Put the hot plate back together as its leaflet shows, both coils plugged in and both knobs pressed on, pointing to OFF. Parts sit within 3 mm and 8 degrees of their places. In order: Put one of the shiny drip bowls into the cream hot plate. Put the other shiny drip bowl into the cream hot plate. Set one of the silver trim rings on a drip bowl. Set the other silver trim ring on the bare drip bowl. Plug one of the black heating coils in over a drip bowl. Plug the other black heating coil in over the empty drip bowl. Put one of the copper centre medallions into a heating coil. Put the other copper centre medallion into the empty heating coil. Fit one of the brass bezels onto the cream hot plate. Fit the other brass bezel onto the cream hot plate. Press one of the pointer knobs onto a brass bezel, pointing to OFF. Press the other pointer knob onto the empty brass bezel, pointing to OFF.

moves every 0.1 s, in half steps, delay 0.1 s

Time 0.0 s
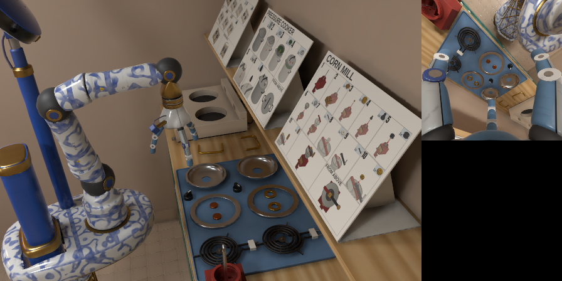C531 R462668519500600500458500591142t500418647i571541647m429541647e382621510

hold
B500502499
B501507498
B503513496
B504520494
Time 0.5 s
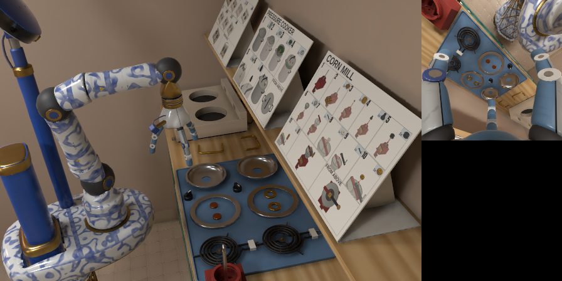C531 R461668520500600500458500591142t500418647i571541647m429541647e382621511

B505527491
B506534489
B508540488
B509545486
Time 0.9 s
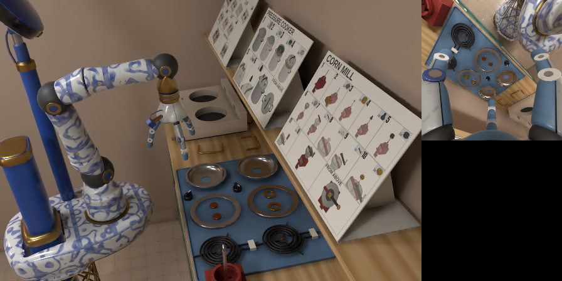C531 R458668529500600500461500592142t500418647i571541647m429541647e379621522

B510550485
B510554483
B511557482
B512560481
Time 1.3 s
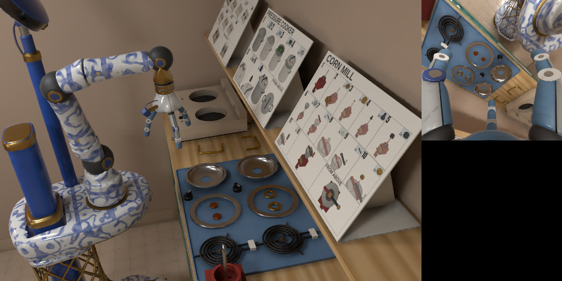C531 R452668549500600500466500594142t500418647i571541647m429541647e372621547

B513562481
B512563481
B512564480
B513563480
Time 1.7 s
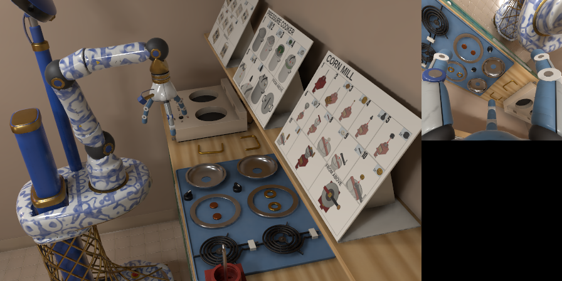C531 R448668568500600500470500595142t500418647i571541647m429541647e368621567

B513562480
B512560481
B511557482
B510553484
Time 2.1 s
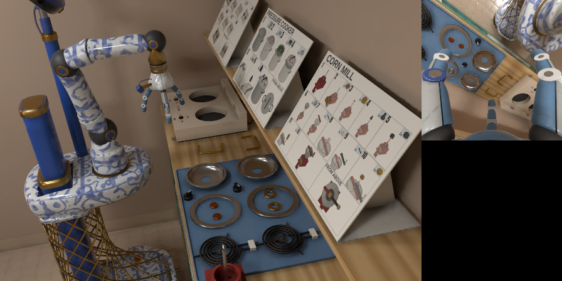C531 R444668589500600500476500597142t500418647i571541647m429541647e364621593

B510550485
B509545486
B508539487
B506533489
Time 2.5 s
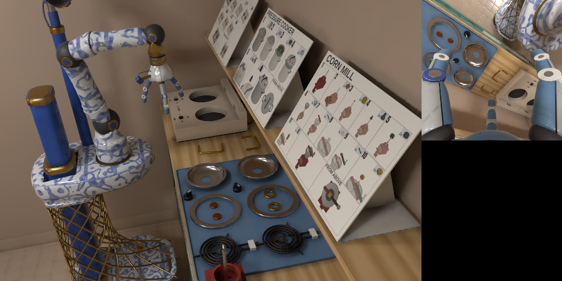C531 R441668608500600500480500598142t500418647i571541647m429541647e362621618

B505528491
B504521494
B503514496
B501507498
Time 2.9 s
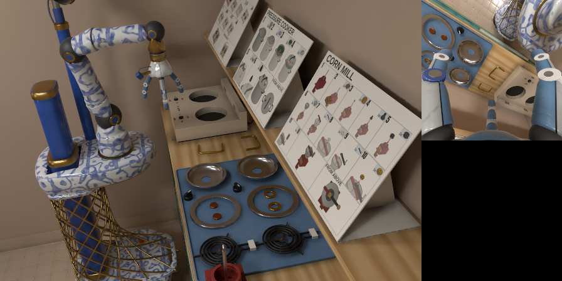C531 R441668615500600500482500598142t500418647i571541647m429541647e362621626

hold
hold
hold
hold
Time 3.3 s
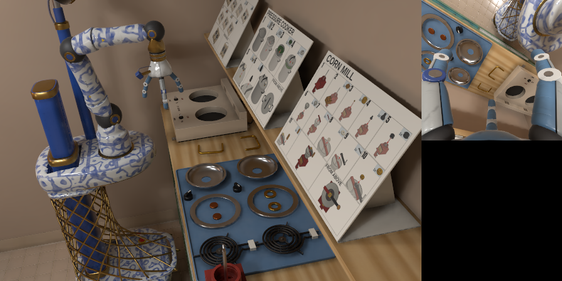C531 R440668616500600500482500598142t500418647i571541647m429541647e362621628

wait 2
Rt500499500
Rt500494497i506503497m494503497
Rt500484490i514508491m486508491
Rt500478484i521512485m479512485
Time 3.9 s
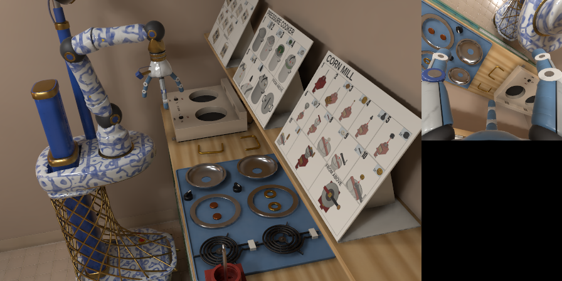C531 R440668616500600500482500598142t500414645i574542645m426542645e362621628

Rt500480484i519511485m481511485
hold
hold
hold
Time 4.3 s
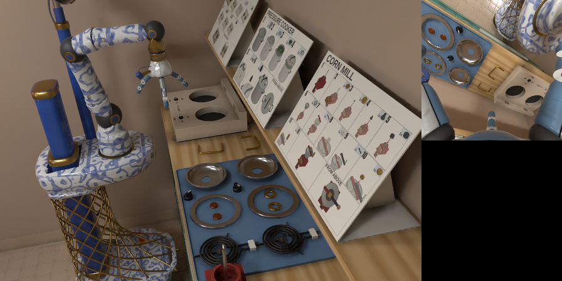C531 R440668616500600500482500598142t500392628i594554630m406554630e362621628

hold
R508518497t500504503i496498503m504498503
R516538492t500510508i491495506m509495506
R527562486t500504503i495497505m505497505
R536578482t500518510i475486514m525485514
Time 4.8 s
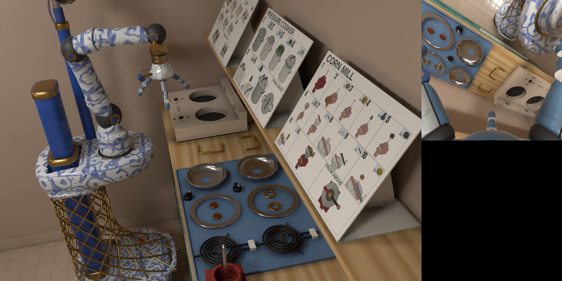C531 R442672615500600500482500598142t500395631i591552632m409552632e363620629

R541588482t500503503i497498502m503498502
R543594481t500501502
R543596481500500500500i507504495m492505495
R544592480499500498500
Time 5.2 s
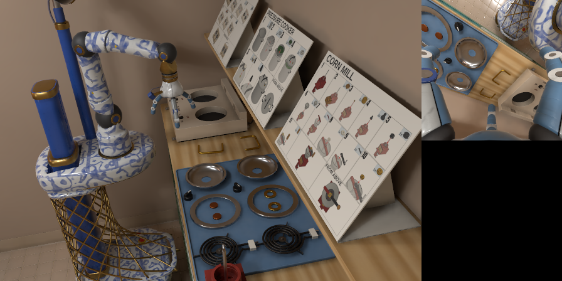C531 R450690611499600500482499598142t500403637i582547639m418547639e374618636

R546592478i501501499
R545596474
R544598472
R542598476
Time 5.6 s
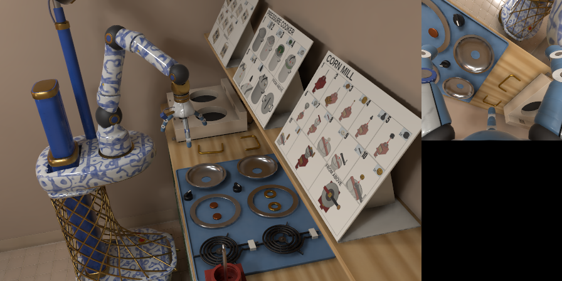C531 R459709607499600500482500598142t500402636i584549636m415549637e400622657

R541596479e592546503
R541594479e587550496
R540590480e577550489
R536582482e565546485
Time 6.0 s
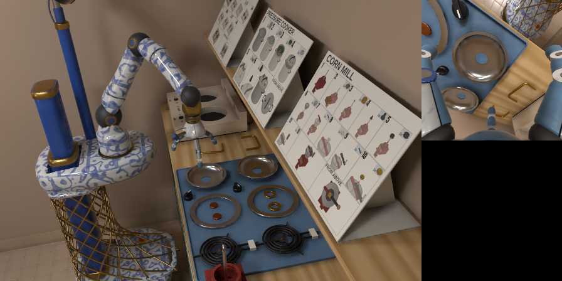C531 R468729602499600500482500598142t500402636i585549636m415549637e420631658

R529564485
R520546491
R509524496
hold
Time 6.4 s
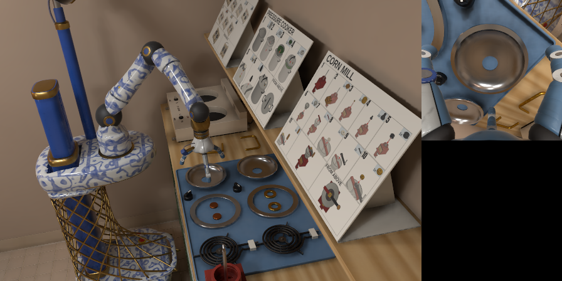C531 R474744599499600500482500598142t500402636i585549636m415549637e431640655

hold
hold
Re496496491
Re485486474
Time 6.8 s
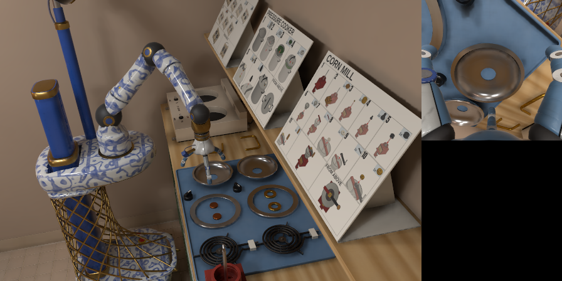C531 R474744599500600500482500598142t500402636i585549636m415549637e431640655

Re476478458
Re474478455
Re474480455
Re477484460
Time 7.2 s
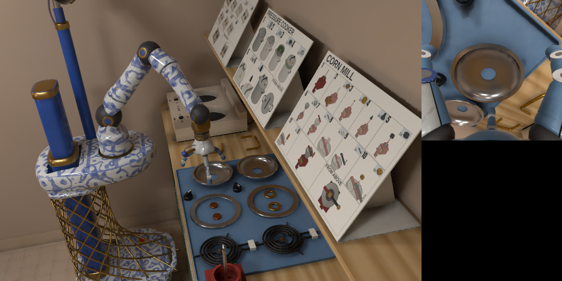C531 R474744599500600500482500598142t500402636i585549636m415549637e427636648

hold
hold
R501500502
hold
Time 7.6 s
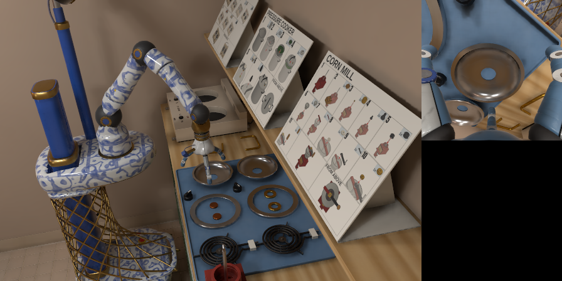C531 R474744599500600500482500598142t500402636i585549636m415549637e424634643

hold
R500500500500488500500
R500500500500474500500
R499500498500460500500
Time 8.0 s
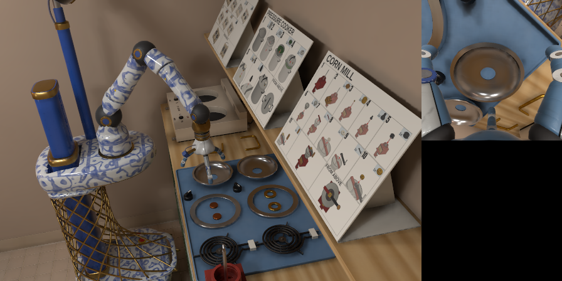C531 R474744599500600500476500597142t500402636i585549636m415549637e424634643

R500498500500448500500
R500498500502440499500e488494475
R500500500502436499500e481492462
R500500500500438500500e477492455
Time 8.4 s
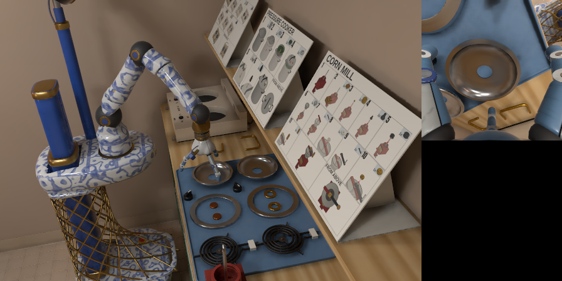C531 R474744599500600500442500581142t500402636i585549636m415549637e423633639

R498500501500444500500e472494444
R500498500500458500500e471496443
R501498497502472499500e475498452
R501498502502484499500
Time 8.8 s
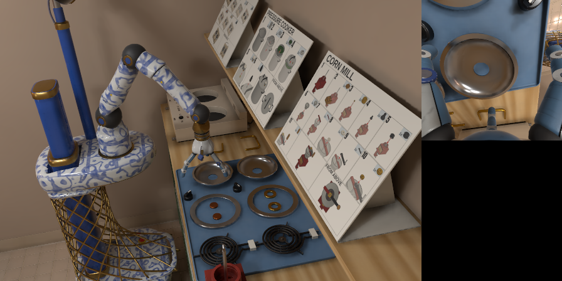C531 R474744599500600500417500555142t500402636i585549636m415549637e417632629

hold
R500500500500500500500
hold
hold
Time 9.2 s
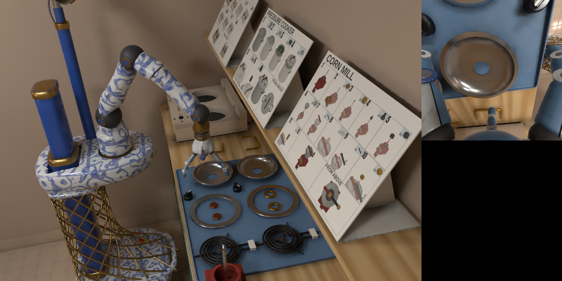C531 R474744599500600500414500551142t500402636i585549636m415549637e416632626

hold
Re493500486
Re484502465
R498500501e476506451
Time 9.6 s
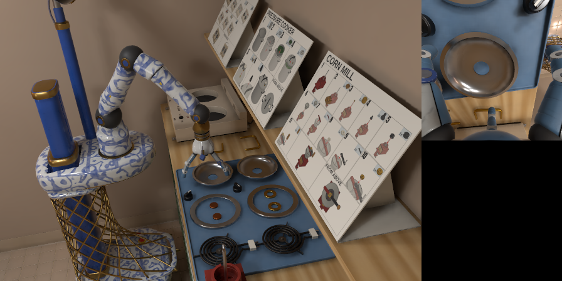C531 R474744599500600500414500551142t500402636i585549636m415549637e415632625

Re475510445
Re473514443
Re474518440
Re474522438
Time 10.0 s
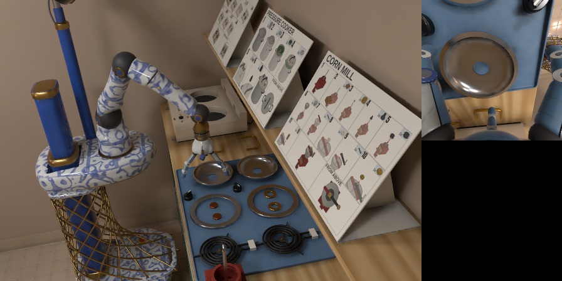C531 R474744599500600500414500551142t500402636i585549636m415549637e409635611

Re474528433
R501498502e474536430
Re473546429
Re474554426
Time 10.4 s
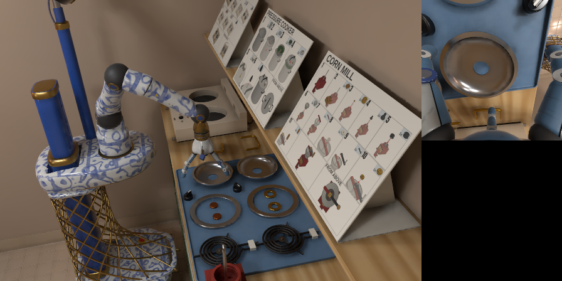C531 R474744599500600500414500551142t500402636i585549636m415549637e405639601

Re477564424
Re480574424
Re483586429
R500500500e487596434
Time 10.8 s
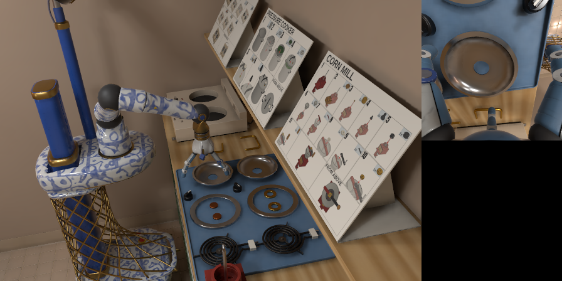C531 R474744599500600500414500552142t500402636i585549636m415549637e400652585

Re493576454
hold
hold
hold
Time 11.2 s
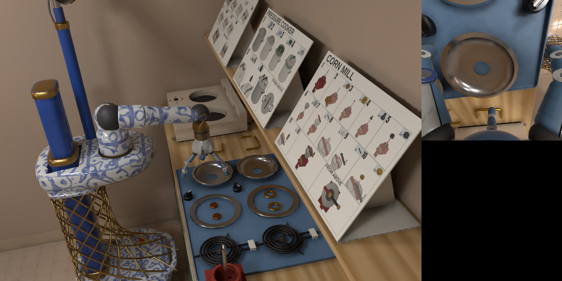C531 R474744599500600500414500552142t500402636i585549636m415549637e398666576

R500500500
R500500500500502500500
R504498502500512500500
R508498504500526500500
R513498505500542500500
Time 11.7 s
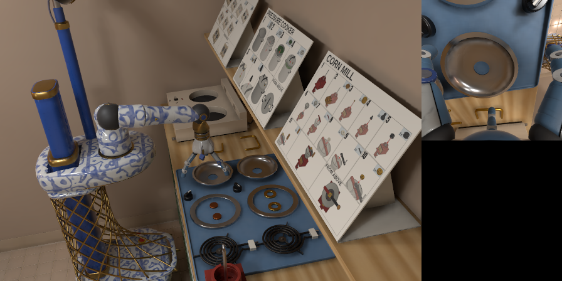C531 R474744599500600500416500554142t500402636i585549636m415549637e398666576

R513498505500554500500e514490510
R514498507500562500500e515490512
R514498507500564500500e516488513
R516498506500562500500
